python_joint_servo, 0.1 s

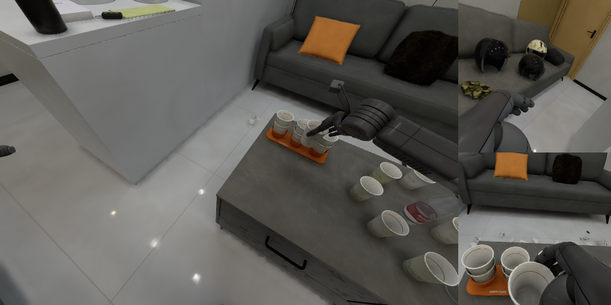R joints 104 65 -77 97 43 -69 109, 709 -411 645, 41 23 -88, 49 -87 0, 60, tips 15 9 125, 21 84 126, 4 84 126, -12 79 122, -28 81 109. L joints 8 145 35 144 -100 99 28, 500 321 825, 80 22 -56, 27 -96 0, 96, tips 15 12 123, 21 -106 124, 4 -106 125, -13 -107 122, -28 -104 102. Torso joints 19. Base. Camera 329 -16 1028, 61 -15 -78, -14 -99 8
right.servo_j([1.821, 1.139, -1.349, 1.701, 0.751, -1.213, 1.906])
right.gripper.move(0.060)
right.move_thumb(0.015, 0.009, 0.125)
right.move_index(0.021, 0.084, 0.126)
right.move_middle(0.004, 0.084, 0.126)
right.move_ring(-0.012, 0.079, 0.122)
right.move_little(-0.028, 0.081, 0.109)
left.servo_j([0.135, 2.537, 0.613, 2.508, -1.754, 1.721, 0.488])
left.gripper.move(0.096)
left.move_thumb(0.015, 0.012, 0.123)
left.move_index(0.021, -0.106, 0.124)
left.move_middle(0.004, -0.106, 0.125)
left.move_ring(-0.013, -0.107, 0.122)
left.move_little(-0.028, -0.104, 0.102)
torso.move(0.019)
base.move(0.000, 0.000, 0.000)

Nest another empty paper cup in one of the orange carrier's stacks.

right.servo_j([1.877, 0.975, -1.346, 1.485, 0.754, -1.223, 1.843])
right.gripper.move(0.057)
right.move_thumb(0.015, 0.011, 0.125)
right.move_index(0.021, 0.083, 0.126)
right.move_middle(0.004, 0.083, 0.126)
right.move_ring(-0.012, 0.080, 0.122)
left.servo_j([0.128, 2.538, 0.610, 2.508, -1.758, 1.719, 0.493])
torso.move(0.020)
